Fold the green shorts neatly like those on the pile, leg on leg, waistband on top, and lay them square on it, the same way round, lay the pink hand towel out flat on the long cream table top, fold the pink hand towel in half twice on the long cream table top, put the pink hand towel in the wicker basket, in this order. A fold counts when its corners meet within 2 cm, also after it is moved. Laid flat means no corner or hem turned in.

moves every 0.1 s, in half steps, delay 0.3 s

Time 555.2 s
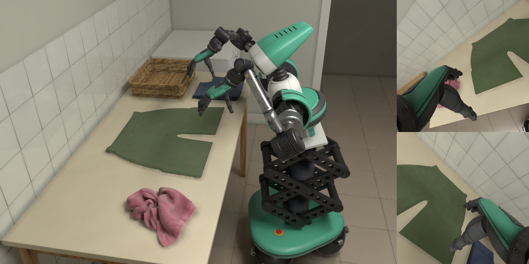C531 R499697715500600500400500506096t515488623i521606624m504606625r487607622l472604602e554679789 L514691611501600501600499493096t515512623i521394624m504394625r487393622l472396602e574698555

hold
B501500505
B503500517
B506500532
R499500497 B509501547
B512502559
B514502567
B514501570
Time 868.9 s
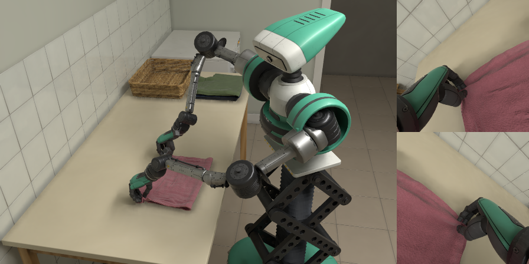C531 R456757629498600494403500526005t514533624i522553625m504553625r487549622l472551609e506647677 L439757565501600507597501474001t514458622i518441625m505442625r487447622l472446609e531697506

Rt507540479m502486494 L502508501
R501508503t507541479i498477489
Rt507542479i498477489m504486494r500499500
Ri498477489
Rt507543478i497477488
R501508503i497476488m503485493
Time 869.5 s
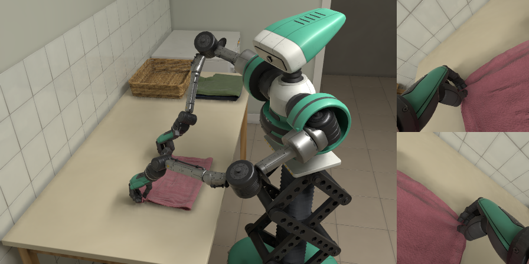C531 R456757629498600494403499526004t513533624i521552625m501551625r487548622l472549609e506647677 L439757565501600507597501474001t515458622i519441625m505442625r487448621l472446609e530697506

hold
Rt507544477 L502510501
R502506501i497476488
Rm503484492 L502508501
R501508503
Ri497475487
hold
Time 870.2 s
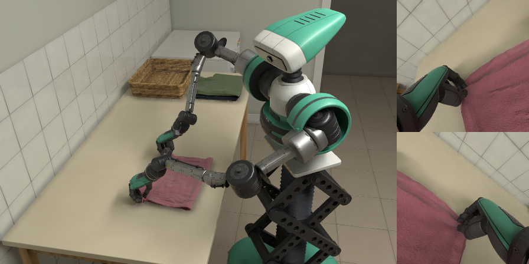C531 R456757629498600494403500526003t513534624i521551626m502552626r487547622l472549609e507647677 L439757565501600507597501474001t515458622i519441625m505442625r487448621l472446609e530697506

hold
R504504501500500500500 L503504499
R504500501 L504500500500500500500
R504494501499500502500 L504492500502500501500
R506486500500500504500t507543477 L507484498501500503500l500501500
R509476499500500504500 L507474498500500504500t505468482i501524490
R509470499502500505500 L507470498502498505500
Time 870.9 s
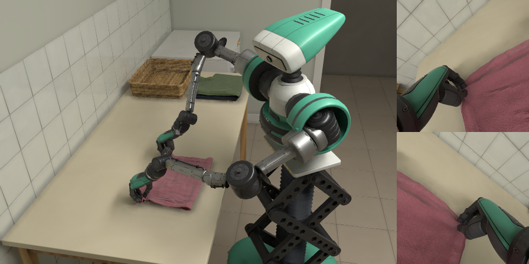C531 R456756629497600494403499526002t514534624i522551626m503552627r487547622l472549609e507647678 L439757565501600507597501474001t515458622i519441625m505443625r487448621l472446609e531697505

R509470499502502507500 L508468496502498505500r500501500
R509470499 L510468497502500505500
R509470499500500504500 L507468498502500505500t506467481m500512494
R509470499502500507500 L507468498500500504500i501525489
R509470499502500507500e511486504 L508468496500500504500m500512495
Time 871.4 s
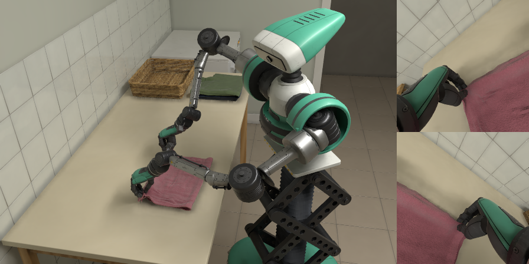C531 R458749629492600495404494526002t513535624i522551626m503552627r487547622l472549609e510645681 L441750564496600508597506475001t515458622i518441626m505443625r487448621l472447609e532696500

R509472499502500505500e511484504 L507470498502498505500
R507474498 L507474498502498505500r500501500l500501500
R505480498501500503500 L507480498500500504500
R504484500500500504500 L503482499m500512494
R504488501 L503488499
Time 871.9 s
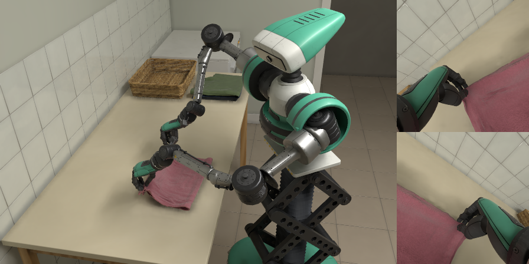C531 R460741628487599496404488526002t513535624i522551626m503552628r487547622l472549609e514641684 L443742564491599510596511476000t516458622i521441626m504444625r487449621l472447609e534694495

Lt504466480
hold
R501500498
hold
hold
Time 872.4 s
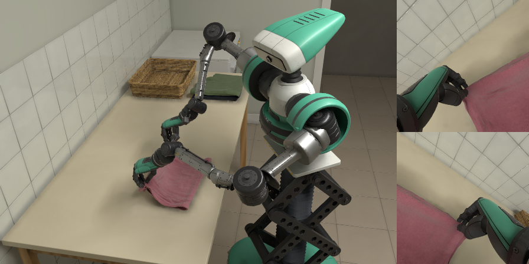C531 R461738628485599496404487526002t513535624i522551626m503552628r487547622l472549609e516640685 L444738564490599510596512476000t516458622i521441626m503445625r487450621l472448609e535694494

hold
R500492500501500503500 L500492500501500503500
R500484500 L500482500502500505500
R500474500502500505500 L501472498502500507500e502488490
R498466499502500507500 L500466500502498507500e500486489
R496456500503500510500 L498456499501498509500
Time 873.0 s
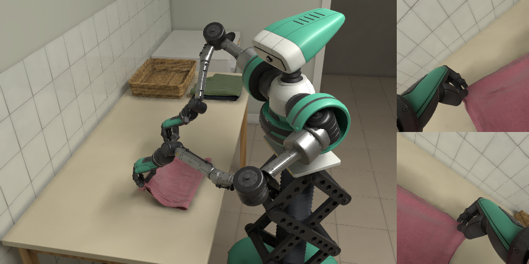C531 R461737628484599497405485526002t513535624i522551626m503552628r487547622l472549609e517640685 L444737564488599511596514476000t516458622i521441626m503445625r487450621l472448609e535694493

R495450502503500510500e521482506 L496450500502498511500
R491446501504500512500 L491446501504498512500
R489448500504500512500 L489448502504500512500i498526488
R484450503504500512500 L487448501504500512500
R482452504504500512500 L484450503501498513500
